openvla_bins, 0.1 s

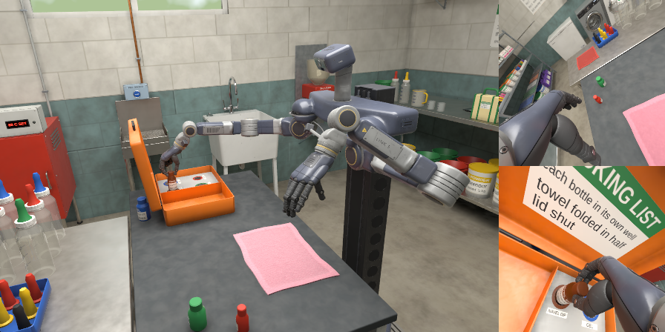R -382 35 1607, 5 93 37, -98 11 -15, 22, tips 16 28 124, 24 65 125, 6 67 125, -10 43 56, -22 42 51. L 147 97 872, 7 93 37, 86 -24 44, 96, tips 15 12 123, 21 -106 124, 4 -106 125, -13 -107 122, -28 -104 102. Base. Camera 741, -4 -93 -36

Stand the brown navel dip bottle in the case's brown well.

129 136 131 128 128 128 20 128 127 129 128 129 128 128 128 128 128 128 128 128 128 128 128 128 128 128 128 128 255 128 128 128 128 128 128 128 128 128 128 128 128 128 128 128 128 128 128
